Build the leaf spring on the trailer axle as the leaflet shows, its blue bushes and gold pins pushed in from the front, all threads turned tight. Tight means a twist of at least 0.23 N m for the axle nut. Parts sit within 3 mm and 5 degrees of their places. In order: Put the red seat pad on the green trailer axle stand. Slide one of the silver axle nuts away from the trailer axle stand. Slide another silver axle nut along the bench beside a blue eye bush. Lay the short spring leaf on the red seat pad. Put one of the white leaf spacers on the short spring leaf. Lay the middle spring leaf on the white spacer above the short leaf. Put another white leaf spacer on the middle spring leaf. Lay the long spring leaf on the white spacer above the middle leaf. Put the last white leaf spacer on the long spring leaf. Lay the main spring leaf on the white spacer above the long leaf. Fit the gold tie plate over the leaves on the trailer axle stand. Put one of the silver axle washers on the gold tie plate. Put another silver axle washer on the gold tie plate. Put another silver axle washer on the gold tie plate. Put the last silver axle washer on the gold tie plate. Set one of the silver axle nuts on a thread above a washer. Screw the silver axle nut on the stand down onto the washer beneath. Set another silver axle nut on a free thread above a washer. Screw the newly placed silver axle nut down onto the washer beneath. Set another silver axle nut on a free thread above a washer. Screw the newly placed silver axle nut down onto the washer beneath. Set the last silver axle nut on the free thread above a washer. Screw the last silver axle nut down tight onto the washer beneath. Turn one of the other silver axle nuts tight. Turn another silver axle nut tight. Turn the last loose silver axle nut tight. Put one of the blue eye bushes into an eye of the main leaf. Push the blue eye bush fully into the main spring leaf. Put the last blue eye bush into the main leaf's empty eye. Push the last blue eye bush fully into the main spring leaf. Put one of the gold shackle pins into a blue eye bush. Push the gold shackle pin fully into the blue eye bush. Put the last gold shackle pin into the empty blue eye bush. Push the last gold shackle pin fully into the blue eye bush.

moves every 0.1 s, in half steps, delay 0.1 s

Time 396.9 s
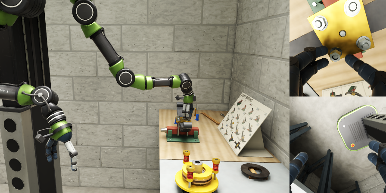C513 R428606438499600501417499555103t500439645i512559647m488559647e330529448 L568613590502600491554507584028t500521645i512475646m488477646e473548564

L494500468514500503500m500501500
L491502454518500503500
L491502452516500503500
L490500461
L486500471
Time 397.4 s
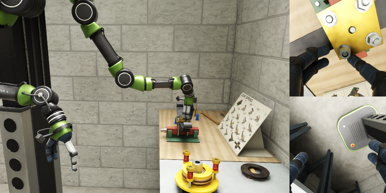C513 R428606438499600501417499555103t500439645i512559647m488559647e330529448 L567613584501600499554500584031t500526646i512478647m488478647e472548560

L481500481t500495499
L478498493
L476500503498500500500t500496499
L475500513t500497499
L477500521
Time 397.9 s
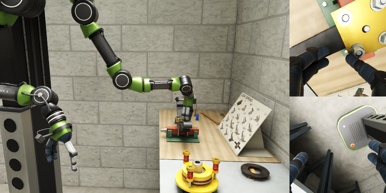C513 R427606438499600501417499555103t500439645i512559647m488559647e329528448 L565613580500600500554500584026t500521645i512478647m488478647e469550559

L480500529t500502500
L486500533t500505501
L494502534t500508502
L502502530t500510503
L511502525t500512504
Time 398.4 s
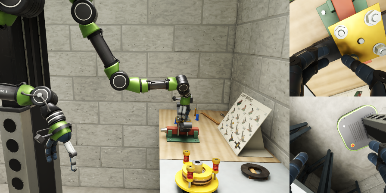C513 R427606438499600501417499555103t500439645i512559647m488559647e330529448 L561613584500600500554500584019t500515643i512478647m488478647e466551560

L519502515t500513504
L522502505t500511503
L522500493
L519498485t500500499
L515496477t500495499
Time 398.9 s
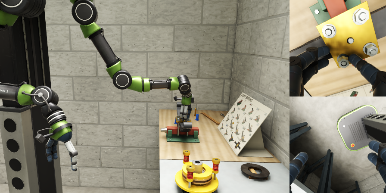C513 R428606438499600501417499555103t500439645i512559647m488559647e330529448 L564614587500600500554500584033t500529647i512478647m488478647e469550561

L511496473t500494499
L504500472t500493499
L496500472t500492499
L489500477t500492498
L483500483t500492498
